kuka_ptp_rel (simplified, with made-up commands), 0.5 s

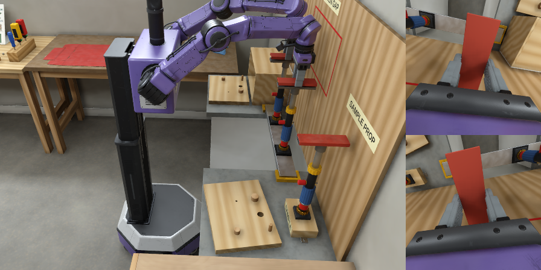R joints 136 -10 7 49 35 -104 45, 619 -123 1190, 1 0 -100, 0 100 0, 44. L joints 126 8 52 47 -5 -115 67, 618 119 1193, 0 0 -100, -1 100 0, 44. Torso joints 788. Base. Camera 283 -1321 1808, -2 80 -60, 100 4 1

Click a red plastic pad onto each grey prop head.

R: PTP_REL {A1 0.08, A2 -0.01, A3 0.01, A4 0.09, A5 -0.01, A6 0.04, A7 0.00}
R: GRIP(34.0)
L: PTP_REL {A1 0.08, A2 0.06, A3 -0.05, A4 0.14, A5 0.01, A6 0.08, A7 -0.02}
L: GRIP(34.1)
